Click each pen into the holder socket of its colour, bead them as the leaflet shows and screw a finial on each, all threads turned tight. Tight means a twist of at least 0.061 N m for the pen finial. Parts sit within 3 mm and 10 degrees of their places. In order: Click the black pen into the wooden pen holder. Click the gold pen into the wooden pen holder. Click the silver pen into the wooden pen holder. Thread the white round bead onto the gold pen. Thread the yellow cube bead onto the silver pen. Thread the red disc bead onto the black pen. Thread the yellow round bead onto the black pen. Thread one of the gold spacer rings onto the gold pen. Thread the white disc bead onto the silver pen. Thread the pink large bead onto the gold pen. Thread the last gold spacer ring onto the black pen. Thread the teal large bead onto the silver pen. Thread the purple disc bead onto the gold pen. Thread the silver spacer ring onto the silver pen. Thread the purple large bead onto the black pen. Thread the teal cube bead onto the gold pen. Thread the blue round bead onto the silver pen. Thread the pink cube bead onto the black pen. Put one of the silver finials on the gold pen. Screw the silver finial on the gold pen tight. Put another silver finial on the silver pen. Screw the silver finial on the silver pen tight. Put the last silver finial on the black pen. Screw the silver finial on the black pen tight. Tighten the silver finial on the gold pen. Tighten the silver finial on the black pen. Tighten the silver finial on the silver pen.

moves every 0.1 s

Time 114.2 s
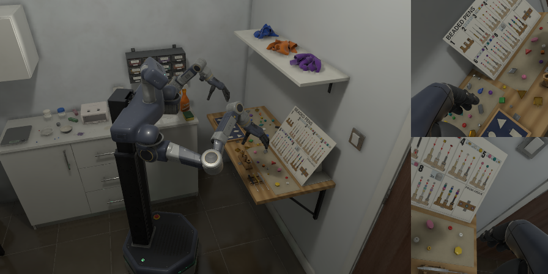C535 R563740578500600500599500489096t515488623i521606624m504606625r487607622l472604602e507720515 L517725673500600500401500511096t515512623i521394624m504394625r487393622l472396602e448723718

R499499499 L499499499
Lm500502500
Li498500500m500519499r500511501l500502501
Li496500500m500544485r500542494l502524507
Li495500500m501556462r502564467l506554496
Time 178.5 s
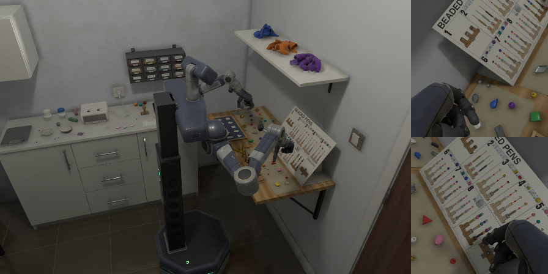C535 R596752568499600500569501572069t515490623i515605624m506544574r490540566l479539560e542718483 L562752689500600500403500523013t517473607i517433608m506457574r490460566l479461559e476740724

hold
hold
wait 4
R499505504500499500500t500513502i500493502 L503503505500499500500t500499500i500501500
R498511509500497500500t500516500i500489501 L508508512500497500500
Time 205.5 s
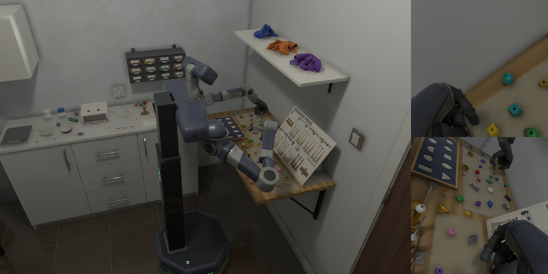C535 R584768607499600500513500599013t517527607i517567608m506543574r490540566l479539559e569741509 L599795745500600500405500468011t517472607i517434608m506457574r490460566l479461559e499749717

R531520475500482499500e489512492
R531520475500481499500e494508497
R532520475500481499500
R532521475500482500500
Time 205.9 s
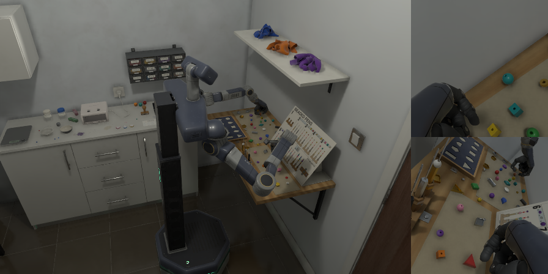C535 R598777596499600500486500599013t517527607i517567608m506543574r490540566l479539559e565746507 L599795745500600500405500468011t517472607i517434608m506457574r490460566l479461559e499749717

R533521474500482500500
R535522473500482499500
R533523474500483499500
R528524477500485499500e512495515
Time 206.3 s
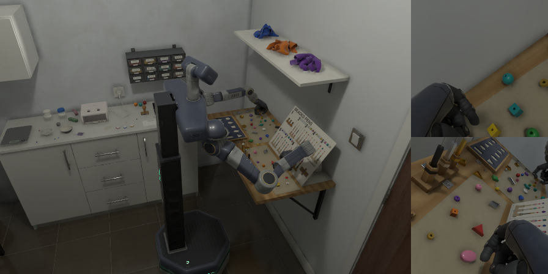C535 R613788585499600501461499592013t517527607i517567608m506543574r490540566l479539559e568747512 L599795745500600500405500468011t517472607i517434608m506457574r490460566l479461559e499749717

R520523484499490499500
R509521492499496499500
R502515497
R499506499
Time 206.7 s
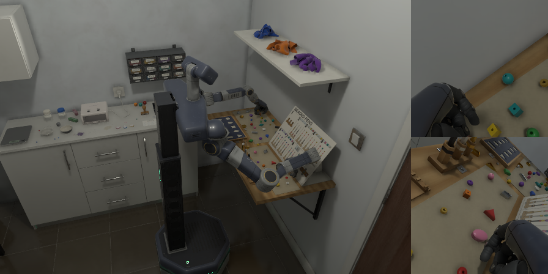C535 R617796582499600500455500589014t517527607i517567608m506543574r490540566l479539559e570748516 L599795745500600500405500468011t517472607i517434608m506457574r490460566l479461559e499749717

R499501499
hold
hold
L500500499500499500500
L500501498500497500500
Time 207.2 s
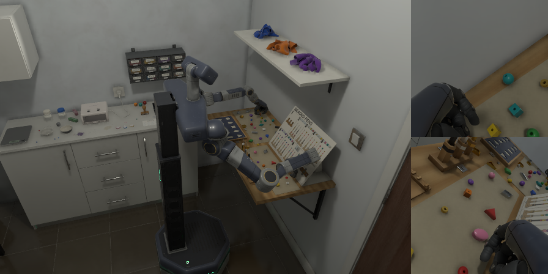C535 R617796582500600500455500589014t517527607i517567608m506543574r490540566l479539559e570748516 L600796745500600500406500467011t517472607i517434608m506457574r490460566l479461559e499749717

L501502498500496500500
L501503498500495500500
L501504498500493499500
L502504498501492499500e503499500
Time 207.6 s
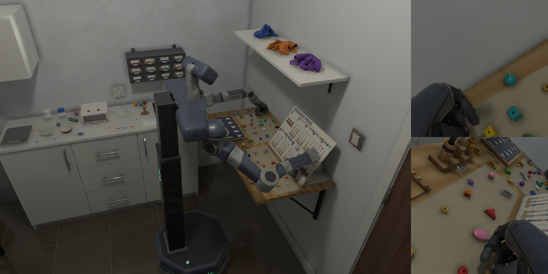C535 R617796582500600500455500589014t517527607i517567608m506543574r490540566l479539559e570748516 L601797745500600500409500458011t517472607i517434608m506457574r490460566l479461559e500750717

L502505498501492500500
L502505498500492500500
L501508497500493500500
L500509498500496500500
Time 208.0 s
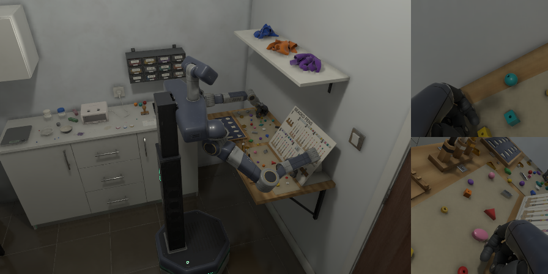C535 R617796582500600500455500589014t517527607i517567608m506543574r490540566l479539559e570748516 L602801744500600500414500449011t517472607i517434608m506457574r490460566l479461559e501750716

L500509499
R499499500 L499507499
L499503499
hold
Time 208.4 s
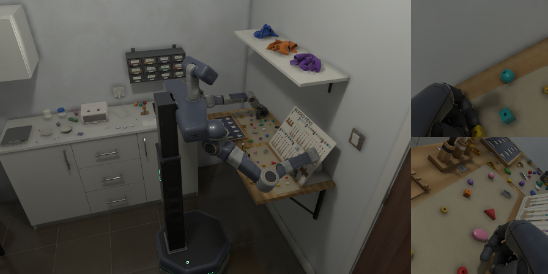C535 R617796582500600500455500589014t517527607i517567608m506543574r490540566l479539559e570748516 L602804744500600500414500449011t517472607i517434608m506457574r490460566l479461559e501752716

hold
Lt501497500i501505500
Lt501496500
Li501506500
Lt500497499i501506499
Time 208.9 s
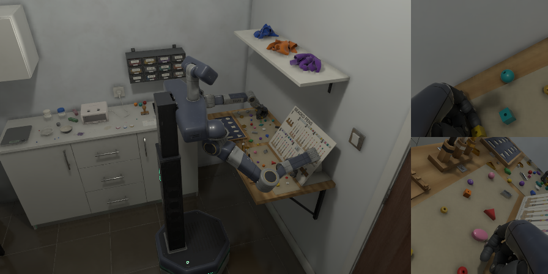C535 R617796582500600500455500589014t517527607i517567608m506543574r490540566l479539559e570748516 L602803744500600500414500449005t518468607i518439608m506457574r490460566l479461559e501752716

Li501506500
Lt499498500i500505500
Lt500501499i500501499m500500499r500500499
Lt500498498i500502497m500500497r500500497l500500498
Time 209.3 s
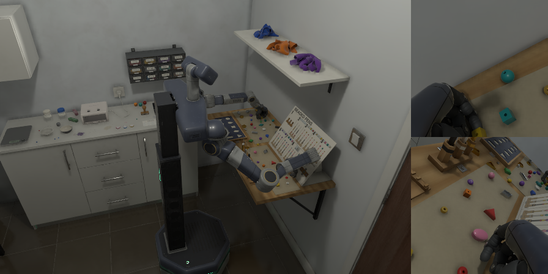C535 R617796582500600500455500589014t517527607i517567608m506543574r490540566l479539559e570748516 L602803744500600500414500449004t517468606i519443608m506457574r490460566l479461559e501752716

Lt501498498l501500497
Lt501496499i501504499m500500497r500500497
Lm500500497r500500497l501499498
Lm500500497r500500497l500500498
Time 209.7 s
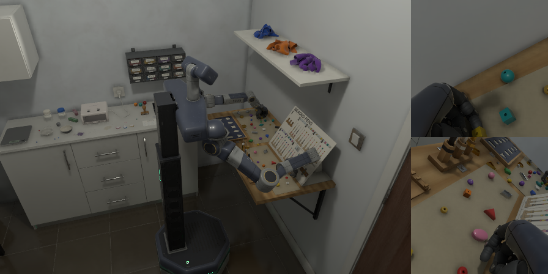C535 R617796582500600500455500589014t517527607i517567608m506543574r490540566l479539559e570748516 L602803744500600500414500449002t518467606i519443608m506457570r490460562l479460556e501752716

Li500504498m500500497r500500497l500500498
Lm500500497r500499498l500499498
hold
hold
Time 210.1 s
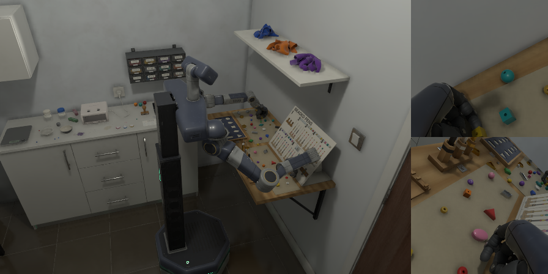C535 R617796582500600500455500589014t517527607i517567608m506543574r490540566l479539559e570748516 L602803744500600500414500449002t518467606i518443608m506456567r490459560l479459554e501752716

L499491500m500499498r500499499l500500499
L498482497
L494476486
L490476473e490495505
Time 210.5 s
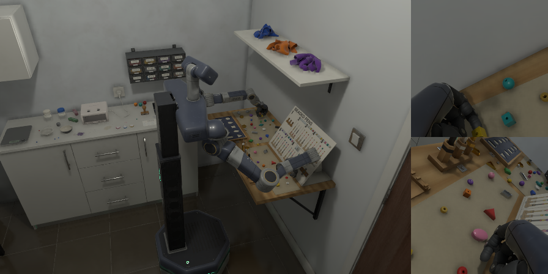C535 R617796582500600500455500589014t517527607i517567608m506543574r490540566l479539559e570748516 L600796740500600500414500449003t518467606i518443608m506455565r490459559l478459553e500750717

L486479461e487498505
L483483453500501501500e488502502
L482485450e490505500
L482486450499502500500e493503500
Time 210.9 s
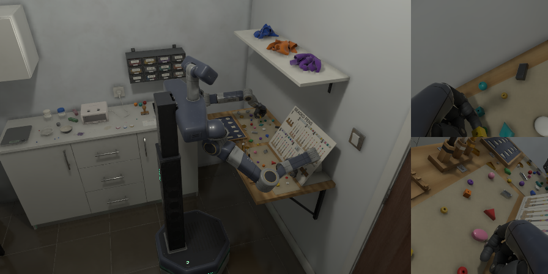C535 R617796582500600500455500589014t517527607i517567608m506543574r490540566l479539559e570748516 L594788720501600501414501449003t518467606i518443608m506455565r490459559l478459553e494751718

L482487450
L482486450500501501500
L482486449500501501500
L483486449499502501500e510498499
